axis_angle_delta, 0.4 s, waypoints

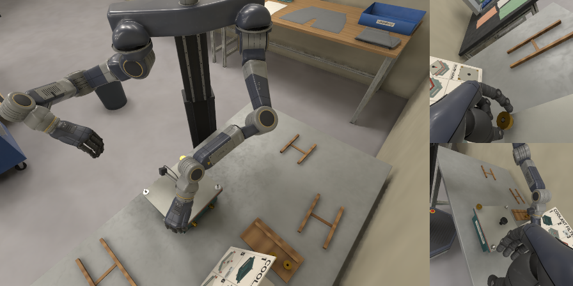R 267 -436 321, 0 -1 -100, 26 97 -1, 40, tips 15 19 124, 21 74 126, 4 74 125, -13 75 122, -28 76 109. L 529 -190 126, 0 0 -100, -76 65 0, 5, tips -2 -33 124, 32 -61 125, 6 -44 70, -10 -41 62, -22 -41 55. Base. Camera 855 -88 916, -64 10 -76, 22 97 -5

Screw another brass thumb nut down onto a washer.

right position: 0.0 0.0 0.0; gripper: 4.0; thumb: 0.0 0.0 0.0; index: 0.0 -0.1 0.0; middle: 0.0 0.0 0.0; ring: 0.0 0.0 0.0; little: 0.0 0.0 0.0
left position: 0.0 0.0 0.0; gripper: 2.0; thumb: 1.8 1.1 0.0; index: -1.7 -1.0 0.0; middle: 0.0 0.0 -0.1; ring: 0.0 0.0 -0.1; little: 0.0 0.0 0.0
base: 0.0 0.0 0.0
